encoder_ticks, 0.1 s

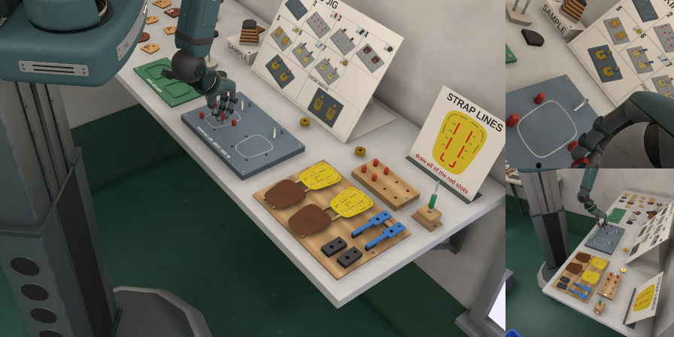R joints -55 81 119 -57 -1, 261 314 900, 1 0 -100, 56 83 1, 2, tips 15 37 124, 24 54 125, 6 55 125. Torso joints 954. Base. Camera 444 -887 1823, -6 74 -67, 100 10 2
1422,2969,3398,1399,2039,2,15,37,124,24,54,125,6,55,125,954,0,0,2048

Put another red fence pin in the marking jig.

1383,2997,3373,1400,2045,0,16,47,121,22,47,123,6,50,123,954,0,0,2048
